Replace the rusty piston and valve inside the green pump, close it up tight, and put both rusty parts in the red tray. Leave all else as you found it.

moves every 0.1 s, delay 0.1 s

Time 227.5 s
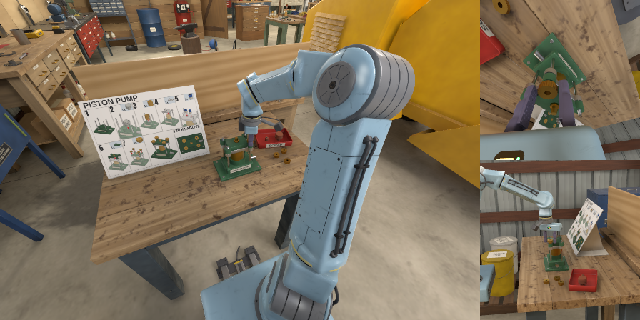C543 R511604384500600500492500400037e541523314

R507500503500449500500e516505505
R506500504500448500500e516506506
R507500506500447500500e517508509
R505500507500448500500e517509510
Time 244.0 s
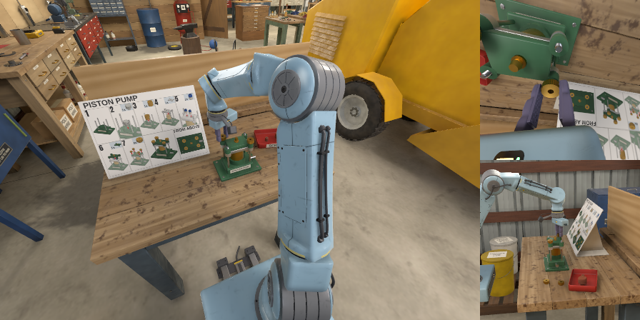C543 R482603391500600500423500436026e526528327

R498501506500555501500
R499501506500555500500
R500501506500556501500
R502501506501556501500
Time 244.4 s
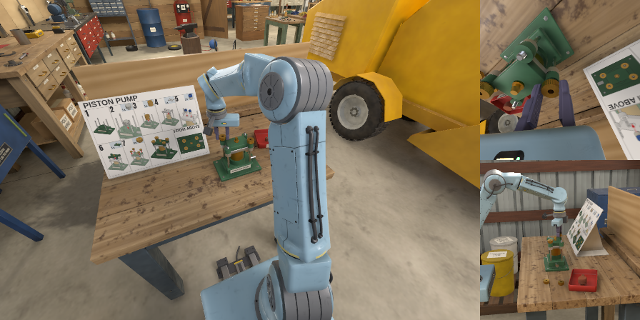C543 R481603394500600500401500512026e521528326

R503501506500556500500
R504501505500555501500
R505501504500554501500
R506501503500555501500e495499497
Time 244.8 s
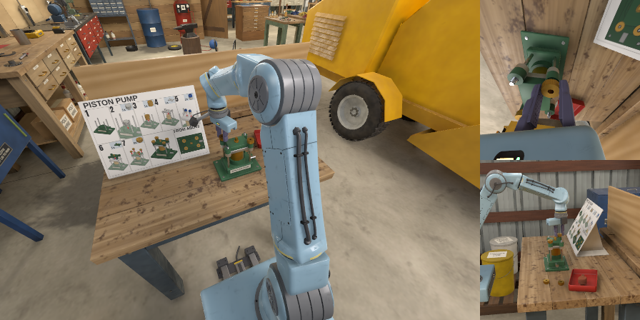C543 R482603396500600500442500582026e517528325

R506501501500554501500e496498496
R506501500500554500500e495498495
R506501499500555500500
R506501497500555500500
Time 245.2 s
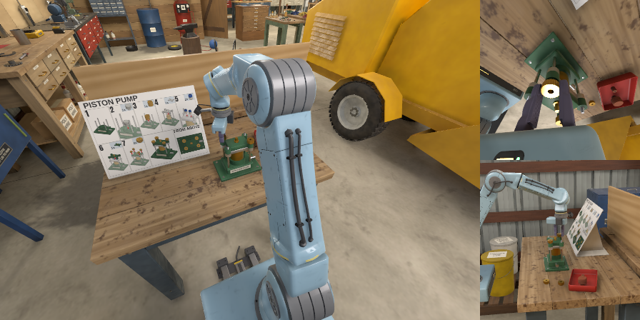C543 R485603397500600500521500598026e514528324

R505500496500555500500
R504500495500554500500
R503500495500549500500
R502500496500541500500
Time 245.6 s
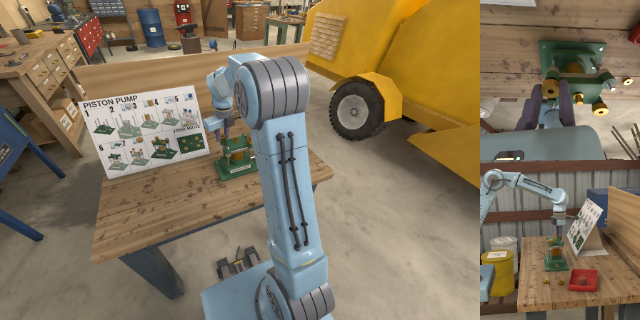C543 R487603395500600500586500551026e511527321

R501500498500523500500
R500500499
hold
hold
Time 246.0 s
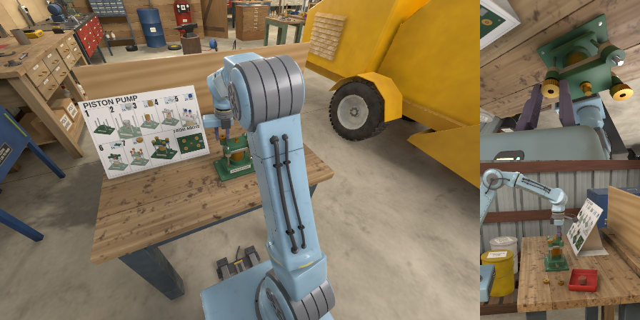C543 R488603394500600500599500515026e509526319

R500500500500500500511
hold
hold
hold
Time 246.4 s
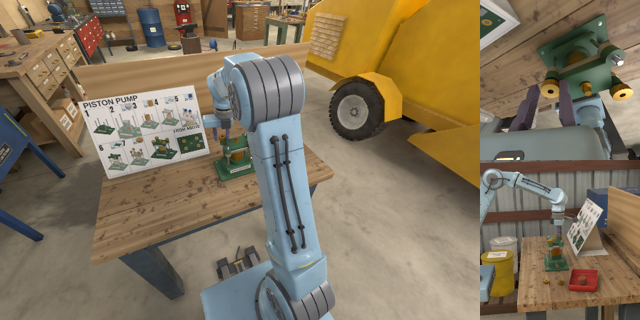C543 R488603394500600500599500515037e509526319

R500500500500497500500
R501500502500487500500
R502500504500475500500
R500500506500462500500
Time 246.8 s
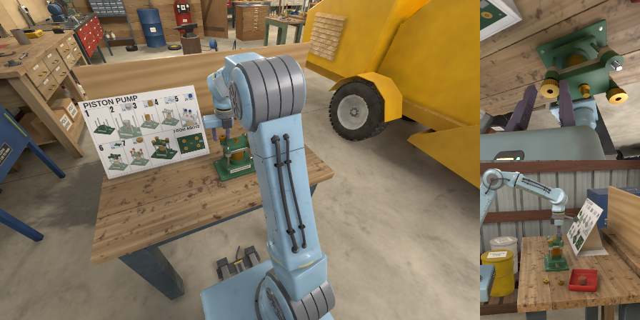C543 R488603394500600500597500523038e509526319

R497500507500452500500e510503509
R495500506500447500500
R494500505500447500500
R492500503500446500500
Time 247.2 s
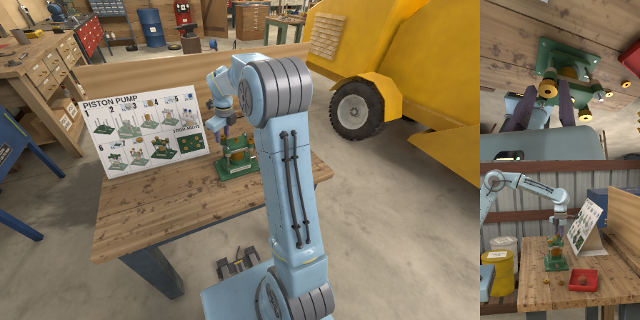C543 R487603397500600500562500579038e513528323

R492500502500446500500
R492500500500445500500
R492500498500446499500
R492500497500445499500e509501505
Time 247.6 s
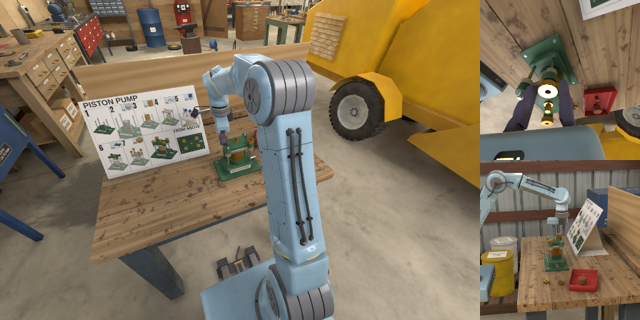C543 R483603398500600500474500597038e515529325

R492500495500444500500e511501504
R495500494500445500500
R496500492500444500500
R498500492500445500500
